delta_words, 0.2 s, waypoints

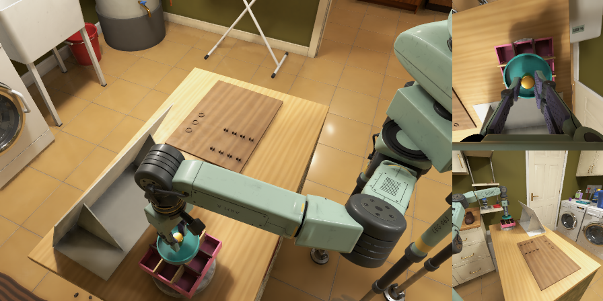R -109 692 333, 0 100 0, -62 0 -78, 26. Base. Camera 861, 0 76 65, 100 0 0

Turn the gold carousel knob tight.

R cw 8 close 12 B500500500
